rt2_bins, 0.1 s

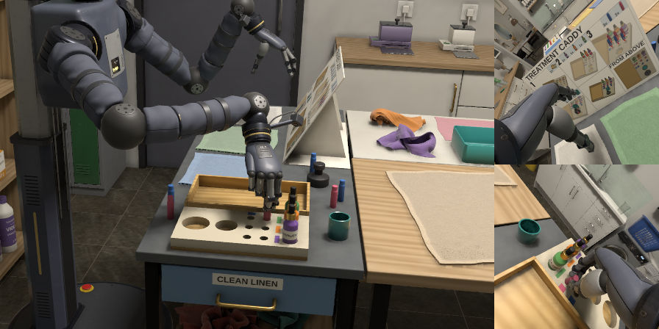R 580 -379 67, 0 -6 -100, 37 -93 6, 5, tips 15 36 124, 23 55 126, 6 57 126, -10 43 56, -22 42 51. L 531 302 200, 0 0 -100, -100 0 0, 96, tips 15 12 123, 21 -106 124, 4 -106 125, -13 -107 122, -28 -104 102. Base. Camera 656 -1675 689, -9 92 -38, 99 11 4

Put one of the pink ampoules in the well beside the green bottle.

0 128 128 128 128 128 128 245 128 125 129 128 130 128 128 130 129 128 128 128 128 128 128 128 128 128 128 128 128 0 128 128 128 128 128 128 128 128 128 128 128 128 128 128 128 128 128 128
